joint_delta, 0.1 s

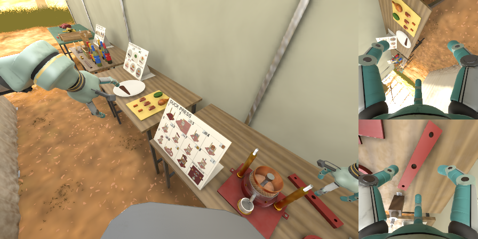R joints 74 75 -106 74 -103 67 -135, 397 -606 101, 2 0 -100, 41 -91 1, 91, tips 0 -54 147, 46 27 147, -47 27 146. L joints 108 66 -91 130 -150 108 -135, 509 341 443, 64 18 -74, -71 -22 -67, 130, tips 0 74 147, 63 -36 147, -63 -36 147. Torso joints 499. Base. Head 6 44. Camera 107 7 739, 72 7 -69, 10 -100 0

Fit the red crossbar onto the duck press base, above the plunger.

R438458505424555451464501t500500500i500500500m500500500 L499501500502499500501501t500501500i500500500m500500500 B500500500 E500500
